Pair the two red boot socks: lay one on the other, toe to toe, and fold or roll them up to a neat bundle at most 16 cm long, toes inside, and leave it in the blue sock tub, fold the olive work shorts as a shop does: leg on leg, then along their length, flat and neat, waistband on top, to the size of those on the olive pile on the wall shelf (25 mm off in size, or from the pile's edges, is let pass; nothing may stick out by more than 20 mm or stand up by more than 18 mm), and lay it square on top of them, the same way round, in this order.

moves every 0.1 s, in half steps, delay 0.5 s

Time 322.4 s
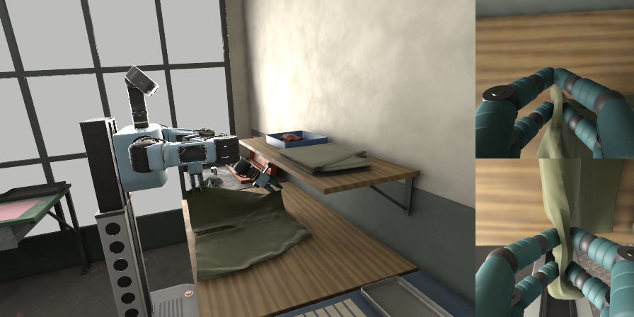C515 R446606526500600500527500404001t518500630i519517630m481516630r481499630e486548463 L542622545575564514518500402000t519504631i519495633m481494632r481510631e452558590

R511464457 L504490473
R511462457 L503490472
R509464456 L504490473
R511464457 L504488473
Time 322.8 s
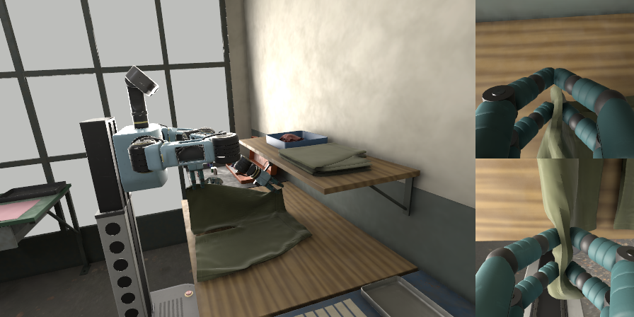C515 R448599519500600500527500404001t518500630i519517630m481516630r481499630e487545455 L542619541575564514518500402000t519504631i519495633m481494632r481510631e452557587

R510466460 L504490476
R506474472 L502492482
R502486484
hold
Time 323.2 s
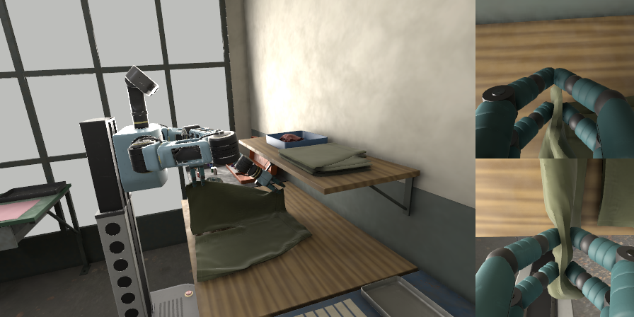C515 R450593512500600500527500404001t518500630i519517630m481516630r481499630e486542446 L544617537575564514518500402000t519504631i519495633m481494632r481510631e453557583

hold
hold
hold
R496498500
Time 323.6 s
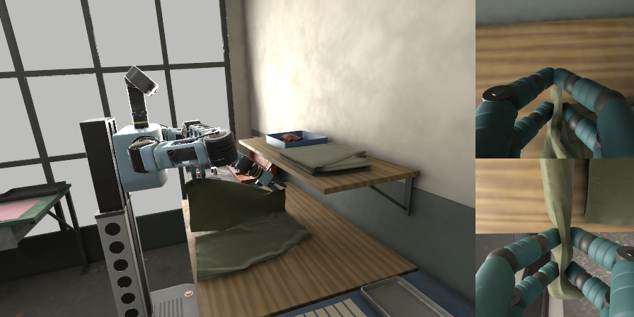C515 R452589506500600500527500404001t518500630i519517630m481516630r481499630e484541438 L544616533575564514518500402000t519504631i519495633m481494632r481510631e454557580

R494498502 L497498502
hold
hold
hold
